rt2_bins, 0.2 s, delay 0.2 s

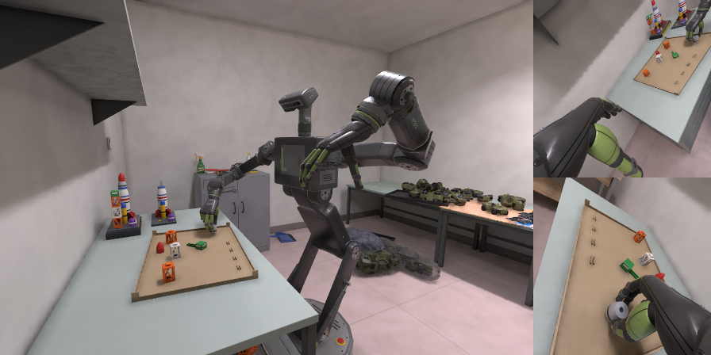R 405 -235 42, 0 0 -100, 75 66 0, 30, tips 15 24 124, 24 69 126, 6 68 125, -9 40 59, -21 40 54. L 442 501 364, 1 -1 -100, -76 65 -1, 96, tips 15 12 123, 21 -106 124, 4 -106 125, -13 -107 122, -28 -104 102. Base. Camera 873 838 459, -59 -79 -15, -80 60 0

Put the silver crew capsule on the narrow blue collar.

0 136 102 147 128 128 104 215 128 129 128 128 127 127 128 128 128 128 129 127 128 129 127 128 128 128 128 128 128 0 128 128 128 128 128 128 128 128 128 128 128 128 128 128 128 128 128 128
